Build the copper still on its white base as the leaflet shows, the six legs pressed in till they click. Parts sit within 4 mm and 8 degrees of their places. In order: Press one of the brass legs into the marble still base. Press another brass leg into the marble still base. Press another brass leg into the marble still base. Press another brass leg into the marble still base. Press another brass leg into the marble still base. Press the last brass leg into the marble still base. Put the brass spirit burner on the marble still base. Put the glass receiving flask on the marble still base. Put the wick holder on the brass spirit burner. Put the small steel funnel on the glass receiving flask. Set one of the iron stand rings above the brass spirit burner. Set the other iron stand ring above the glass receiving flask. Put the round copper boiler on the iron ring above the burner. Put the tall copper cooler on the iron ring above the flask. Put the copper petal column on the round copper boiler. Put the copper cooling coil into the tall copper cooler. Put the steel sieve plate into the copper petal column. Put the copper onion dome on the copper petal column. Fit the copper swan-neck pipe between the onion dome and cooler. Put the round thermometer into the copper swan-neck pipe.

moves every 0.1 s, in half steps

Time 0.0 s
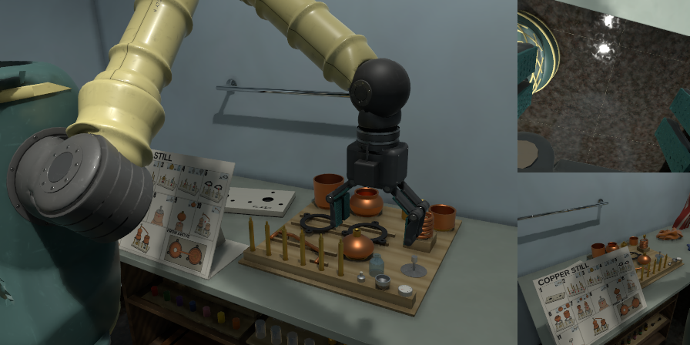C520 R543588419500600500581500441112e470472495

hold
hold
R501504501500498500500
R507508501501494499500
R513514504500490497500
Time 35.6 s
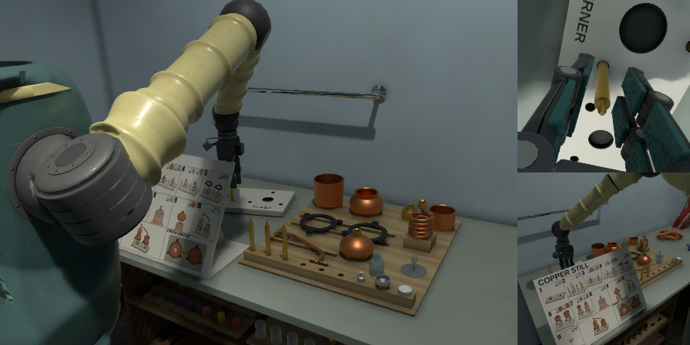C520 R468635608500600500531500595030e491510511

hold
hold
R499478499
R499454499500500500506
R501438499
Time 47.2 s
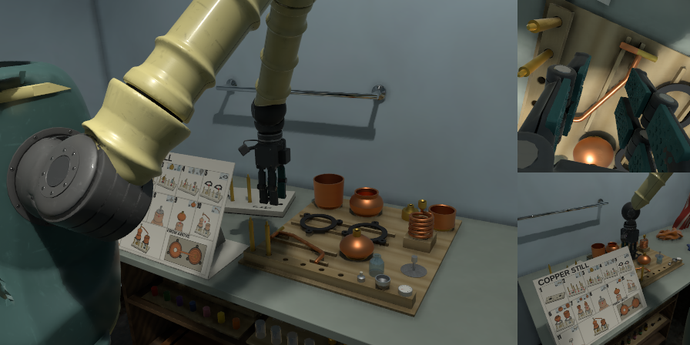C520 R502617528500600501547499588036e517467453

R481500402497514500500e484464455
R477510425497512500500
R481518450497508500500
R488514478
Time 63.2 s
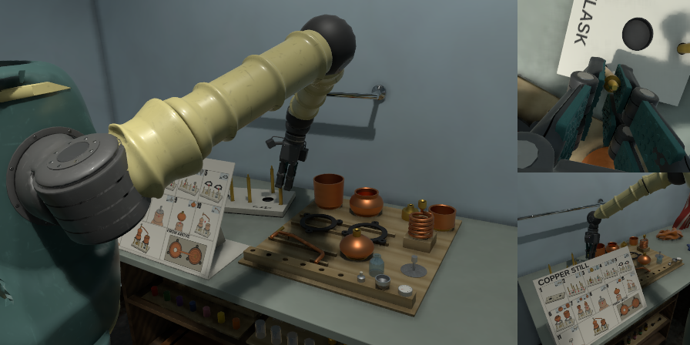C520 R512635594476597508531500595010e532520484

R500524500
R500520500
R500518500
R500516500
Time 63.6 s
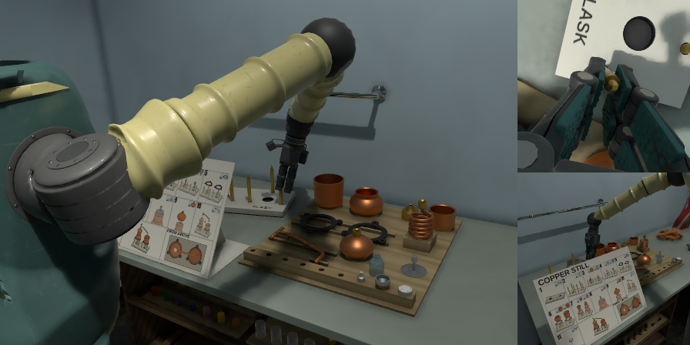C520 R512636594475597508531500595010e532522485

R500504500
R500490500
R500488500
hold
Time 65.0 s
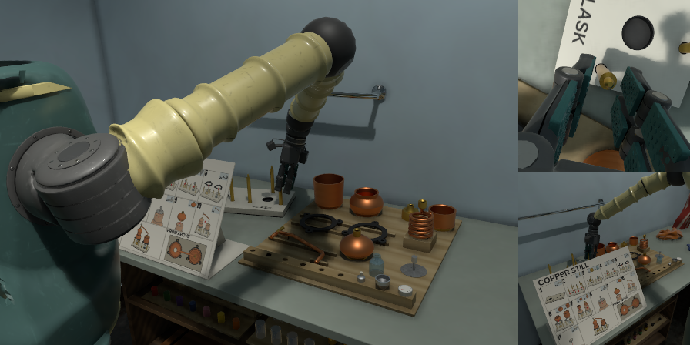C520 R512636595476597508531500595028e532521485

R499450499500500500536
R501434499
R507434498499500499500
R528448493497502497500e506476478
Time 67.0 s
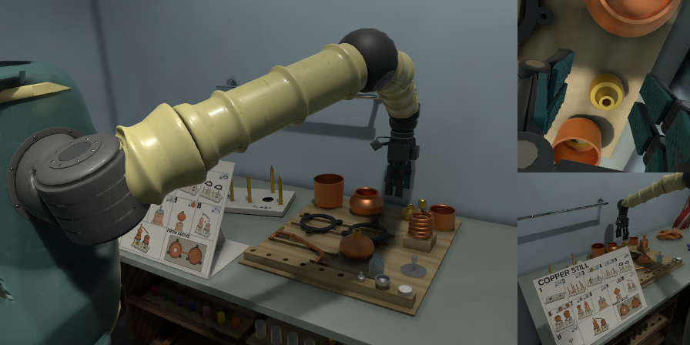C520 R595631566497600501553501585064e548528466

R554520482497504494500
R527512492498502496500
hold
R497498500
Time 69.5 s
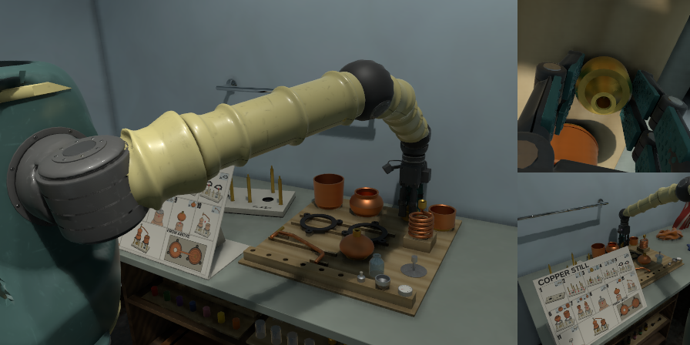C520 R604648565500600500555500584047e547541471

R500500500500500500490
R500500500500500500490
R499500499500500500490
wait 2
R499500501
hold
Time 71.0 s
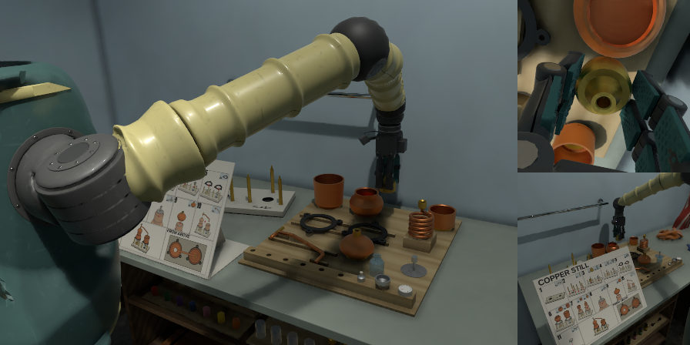C520 R586626572500600500552500585047e544522469

R400466538499494501500
R397476539499494501500e471464520
R397478539500494500500e471468523
R397482539500496500500e469472525
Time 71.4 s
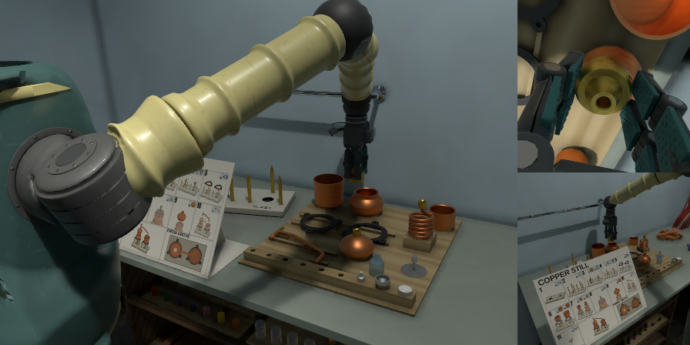C520 R566621579500600500549500587047e537512473

R397484539500496500500
R394486539499494501500
R397486539499494501500
R396486540501494501500
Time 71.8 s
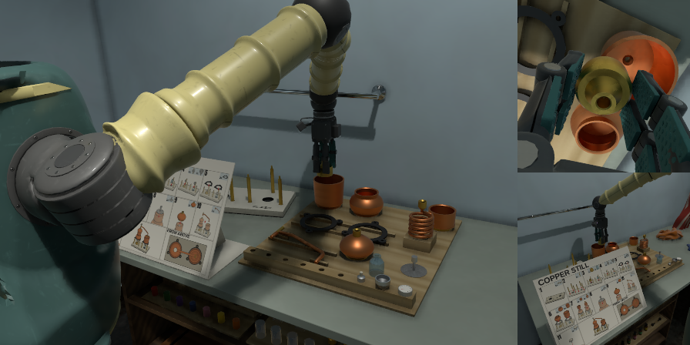C520 R543618587500600499545500589047e529507481

R397486539501494501500e460482532
R397486536500494500500e462488533
R397488539500496500500
R397492539500494500500
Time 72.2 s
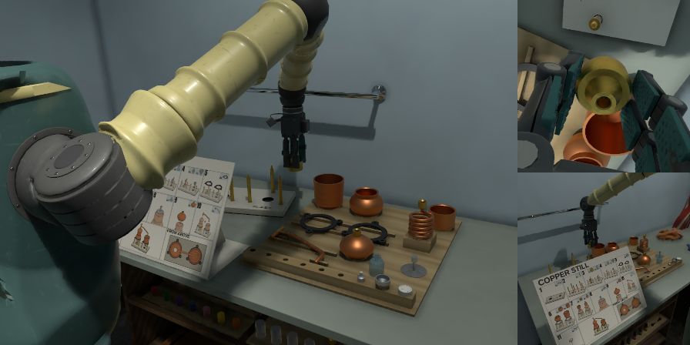C520 R518615597500600500541500591047e519503488

R394494539500494500500
R397496539501494501500
R397498539501494501500
R397498539500496500500e449506541
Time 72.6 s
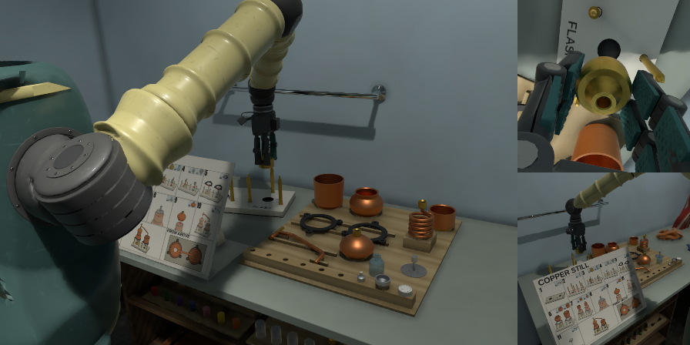C520 R495615605500600500537500593047e507502497

R396498537500496500500
R394500539501494501500
R397500539501494501500
R400504539500494500500
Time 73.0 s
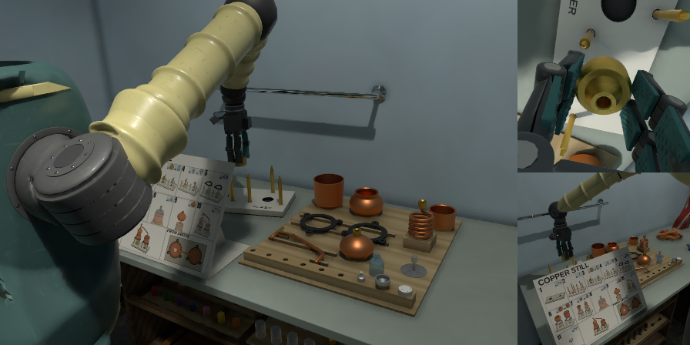C520 R475615613500600500534500594047e495504506

R405516535500494500500
R425544526
R450572519501498501500e475552534
R472594510e490562529
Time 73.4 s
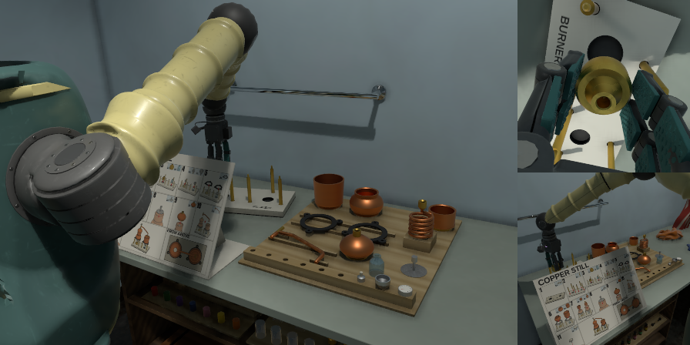C520 R457626619500600499531501595047e484512515

R487602505e493562526
R494584500e494548519
R499558499e498534511
R503528497e500520508
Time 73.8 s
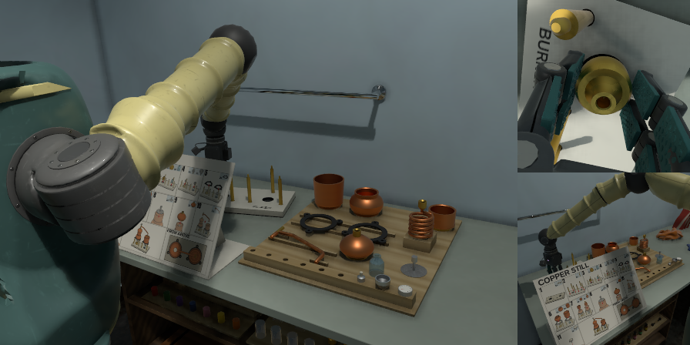C520 R456643620500600500531500595047e483523519

hold
R500500500
hold
hold
hold
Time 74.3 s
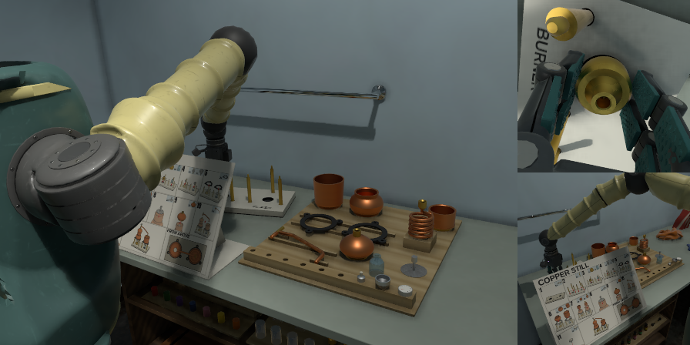C520 R456643620500600500531500595047e483524520

R501498499
R504498498
hold
hold
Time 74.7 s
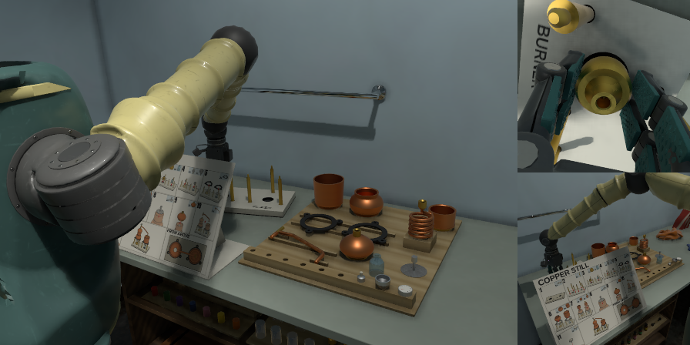C520 R457643619500600500531500595047e483524519

hold
R499500499
R497502497
R497506497
R499508499
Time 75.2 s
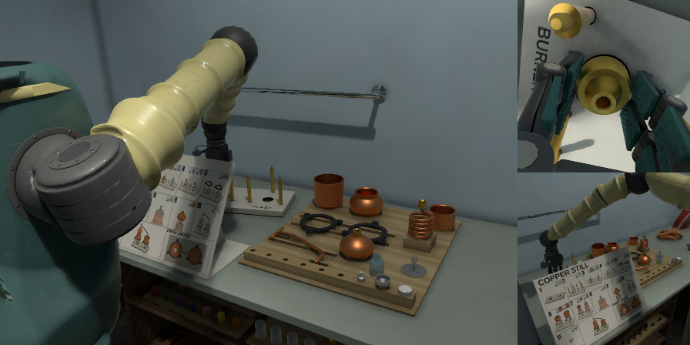C520 R456644619500600500531500595047e483524519

R500508500
R500508500
R499510499
R497510500
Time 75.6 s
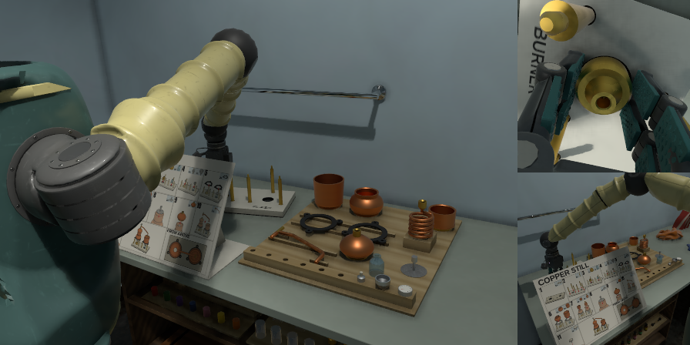C520 R457646619500600500531500595047e483525520

R497510500
R499508499
R499506499
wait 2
R500500500
hold
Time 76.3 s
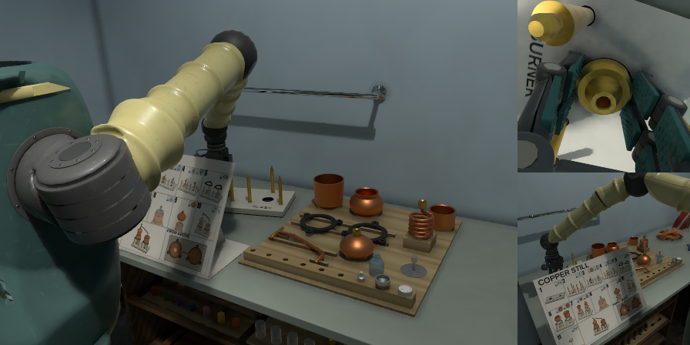C520 R457648619500600500531500595047e483526520

hold
hold
R500500500500500500510
hold
hold
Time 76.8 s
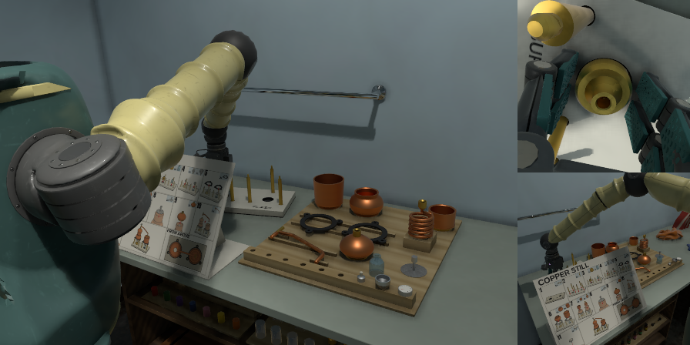C520 R457648619500600500531500595057e483526520

hold
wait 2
R499478499
R499452499
R500424500
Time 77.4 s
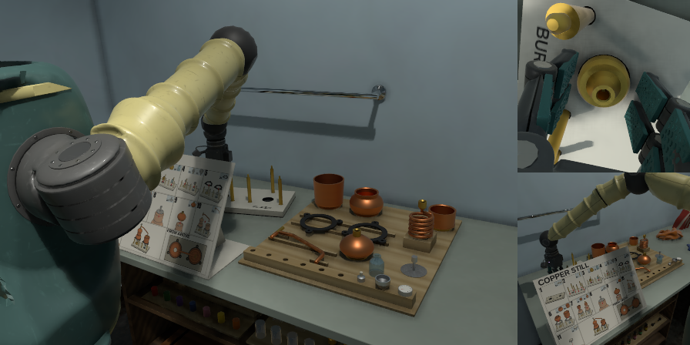C520 R456643619500600500531500595057e483523519

R500408497500498500495
R507404493
R516414482497502500500e518446471
R532442459497504500500e538450461
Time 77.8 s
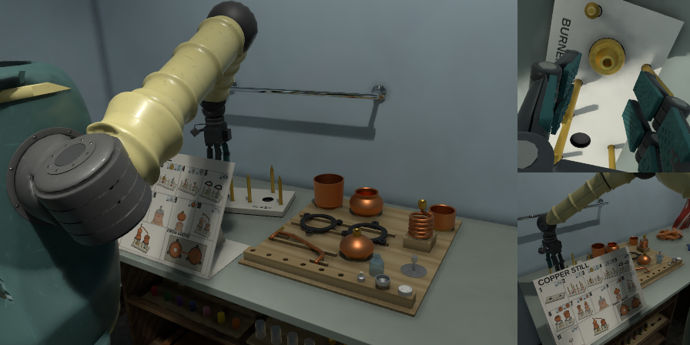C520 R458623617500600500531500595052e485509514

R552470437499504501500e550446451
R566488422499504501500e557448444
R570496415500506500500e558452442
R570500415500506500500e560458441
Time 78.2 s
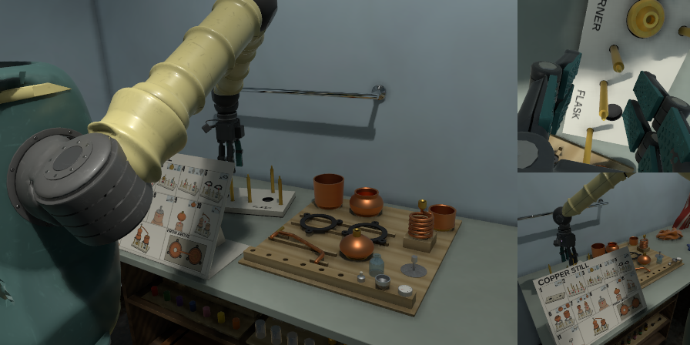C520 R471619601500600501534500594052e497498502

R570500415497504500500
R571504413497504500500
R571506413499506501500
R571508413500506500500
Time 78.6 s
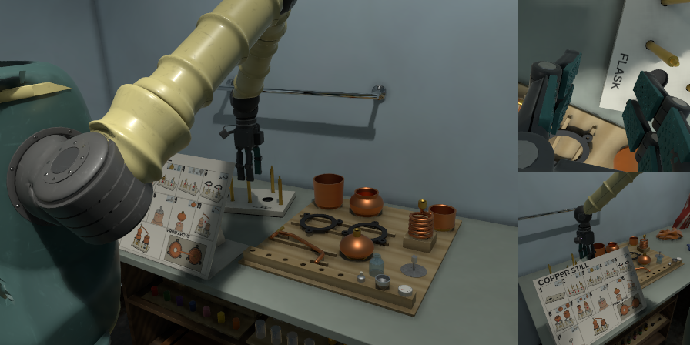C520 R487620583500600500538500593052e508490488

R570508415499506499500e548478438
R568508416
R570510415497504500500
R570510415499506501500
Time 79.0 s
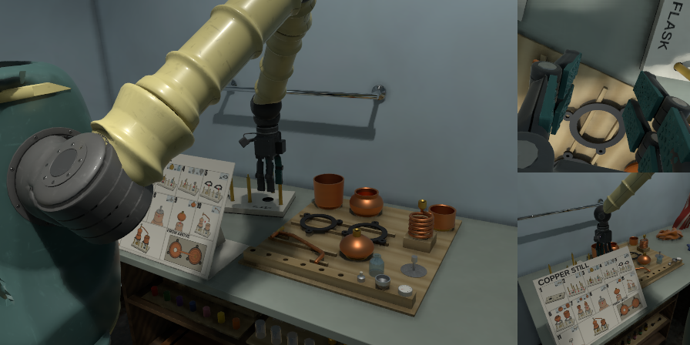C520 R502622564500600500541500591052e519485474

R568510416500506500500
R570510415499506499500e541490434
R570508415
R570510415497504500500
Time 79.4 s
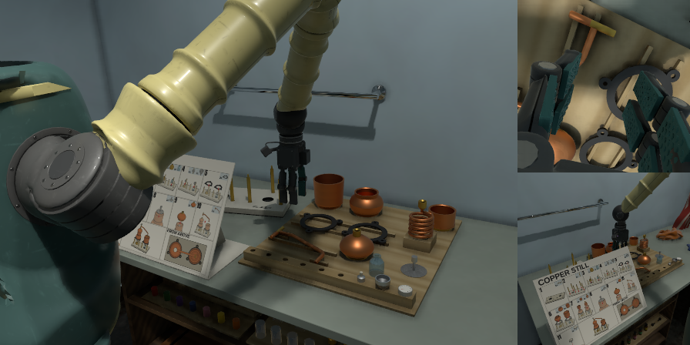C520 R518624545500600500545500590052e528482459

R568510416499506499500
R568510416500506500500
R570510415500506500500e538502423
R570510415499506499500e535504423
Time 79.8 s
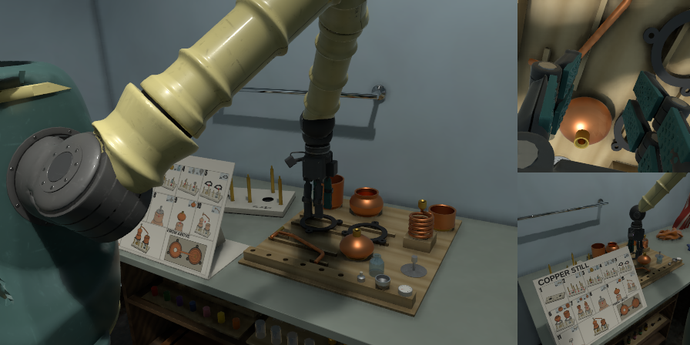C520 R534627526500600501548500587052e536482443

R568510416497504500500
R567508418497504500500
R568510413499506499500
R568512416499506499500
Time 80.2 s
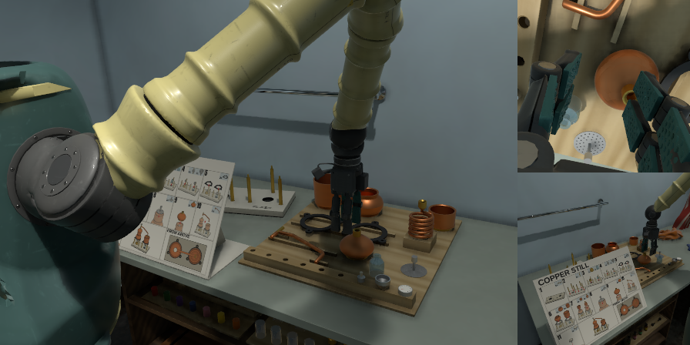C520 R547629510499600500551500586052e542483426

R564514421500504500500e524516427
R552514437500504500500e520516440
R536514454e514512464
R519508479499502499500e505504488
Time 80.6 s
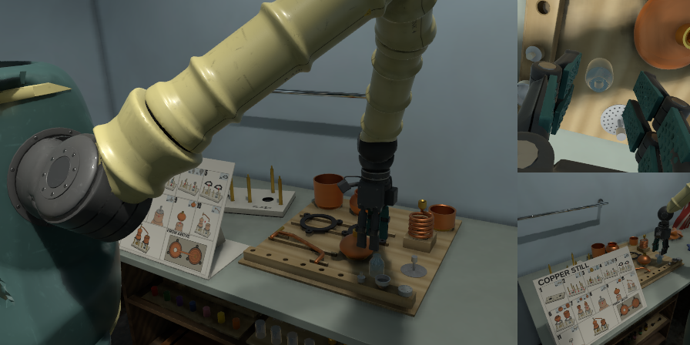C520 R561632493499600500554500584052e547486412

hold
R499498501
hold
hold
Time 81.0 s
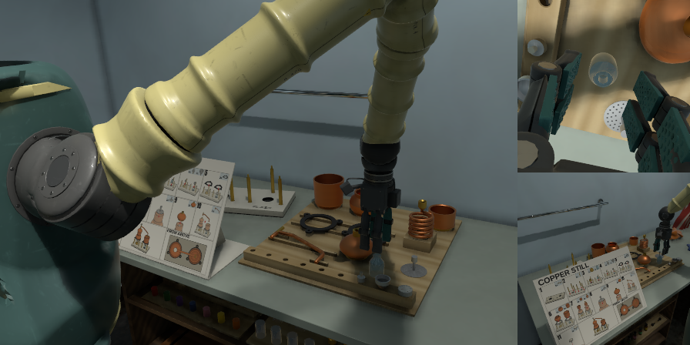C520 R562632492499600500555500584052e547486412

hold
hold
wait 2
R503504500
R506512497
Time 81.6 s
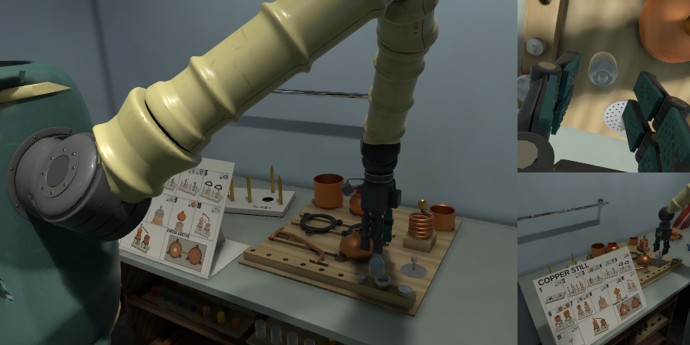C520 R562633492500600500555500584052e547486412

R504524498
R501536499
R499544499e511522524
R499544499e511524524
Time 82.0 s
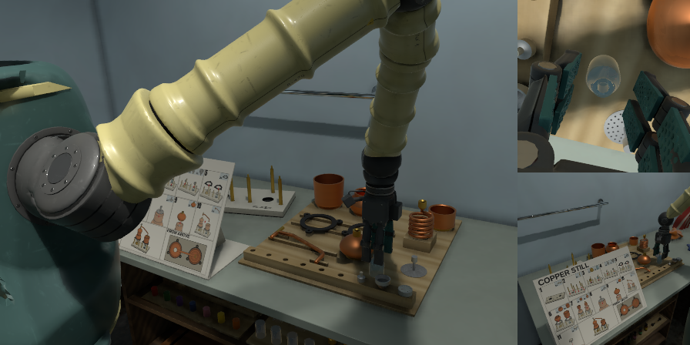C520 R563642492499600500554501584052e549490416

R497540500e508520524
R499530501e505516518
R500514500e503508508
R499504499e501502501
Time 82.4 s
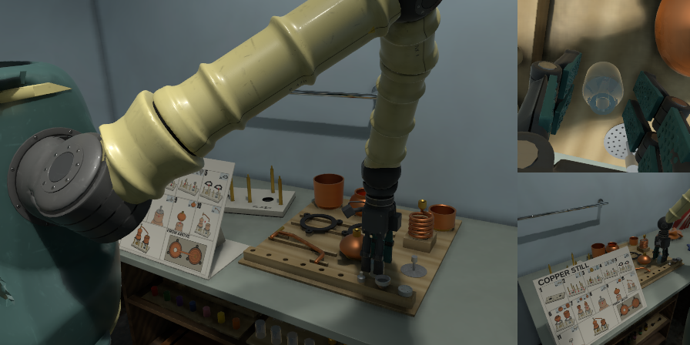C520 R563647492499600500555500584052e550494420

hold
R500500500499500499460
R500498500499500499460
R499498501500500500460
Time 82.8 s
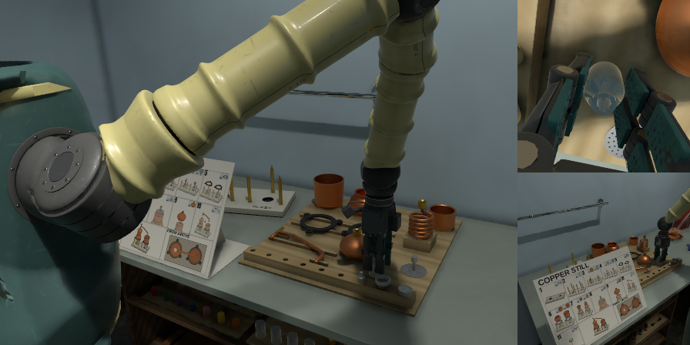C520 R563647492500600499555501584033e550493421

R499498501500500500490
R500500500500500500490
R500500500500500500490
hold
hold
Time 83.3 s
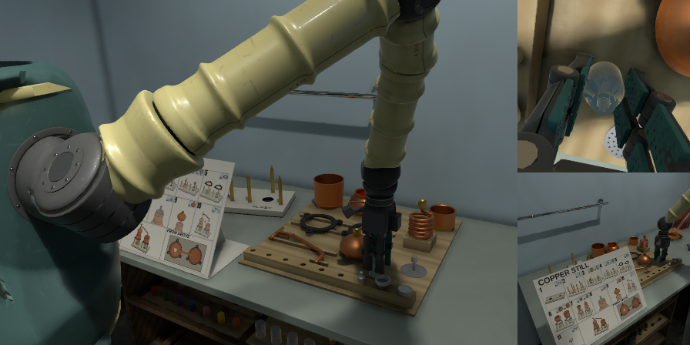C520 R563647492500600499555501584033e550494420

hold
hold
R496472502
R490446508
R475426521e479462478
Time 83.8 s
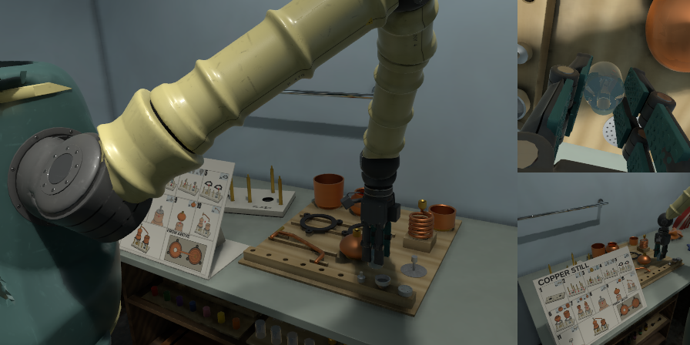C520 R562641492500600500555500584033e548490418

R461422537500498500500e476460491
R447434552500496500500e471460517
R436454564e472470542
R430474571500498500500e474480561
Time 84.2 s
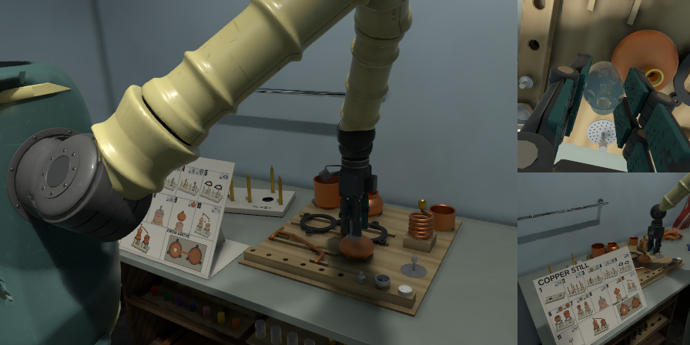C520 R551628503500600500553500585033e542482422

R427486574500496500500
R426492576500496500500
R427494577501496501500
R430494577501496501500
